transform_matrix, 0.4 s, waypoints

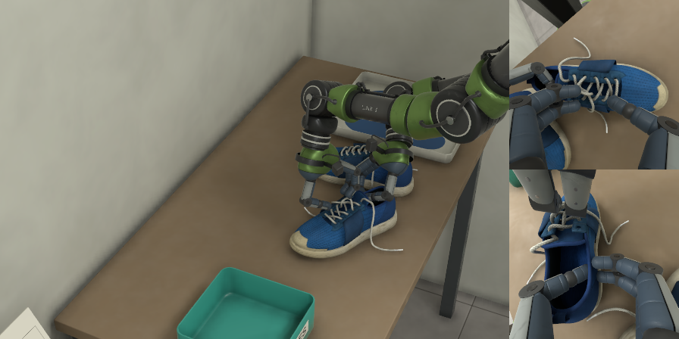R 485 16 55, 37 56 -75, 83 -56 -1, 1, tips 0 -10 128, 12 6 129, -12 9 130. L 508 95 92, -41 -10 -91, 51 80 -32, 34, tips 0 26 130, 12 -25 131, -12 -25 130. Base. Camera 23 1438 1213, 37 -72 -59, -89 -45 -1
right matrix: 0.418 0.831 0.367 0.485 0.617 -0.556 0.557 0.016 0.667 -0.006 -0.745 0.055; gripper: 0.001; thumb: 0.000 -0.010 0.128; index: 0.012 0.006 0.129; middle: -0.012 0.009 0.130
left matrix: -0.757 0.510 -0.409 0.508 0.594 0.798 -0.104 0.095 0.273 -0.322 -0.907 0.092; gripper: 0.034; thumb: 0.000 0.026 0.130; index: 0.012 -0.025 0.131; middle: -0.012 -0.025 0.130
base: 0.000 0.000 0.000

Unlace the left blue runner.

right matrix: 0.416 0.830 0.373 0.483 0.617 -0.559 0.554 0.016 0.668 0.000 -0.744 0.049; thumb: 0.000 0.005 0.118; index: 0.012 -0.004 0.123; middle: -0.012 -0.004 0.122
left matrix: -0.790 0.492 -0.366 0.511 0.583 0.788 -0.198 0.094 0.191 -0.370 -0.909 0.120; index: 0.012 -0.024 0.131; middle: -0.012 -0.025 0.131
